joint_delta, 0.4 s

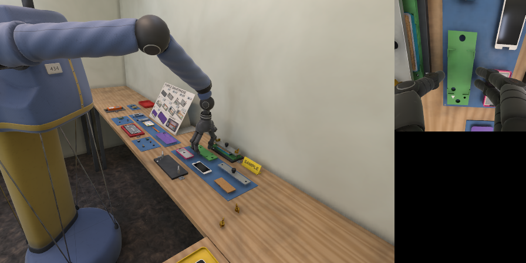R joints 100 -7 -126 77 -55 18 -50, 782 202 840, -1 0 -100, -70 -72 1, 67, tips 0 -46 176, 15 44 178, -15 44 178. Torso joints 739. Base. Camera 906 -871 1422, -14 90 -41, 98 17 5

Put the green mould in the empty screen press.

R491499496496505493499501t500500500i500500500m500500500
